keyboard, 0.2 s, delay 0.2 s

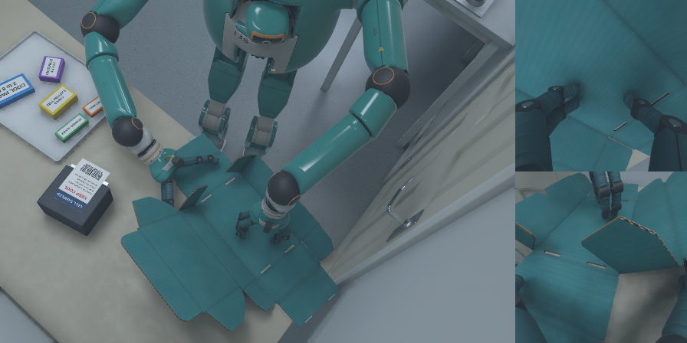R 33 1096 444, 74 52 -42, -48 -1 -87, 126, tips 0 -102 126, 12 102 129, -12 102 129. L 189 1093 343, -6 99 -13, 97 3 -24, 58, tips 0 39 145, 12 -36 146, -12 -37 146. Base. Camera 1963, 15 89 42, 99 -17 0

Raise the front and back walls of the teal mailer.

R> d15 r5 w11 k1 e1 L> index 0 -1 1
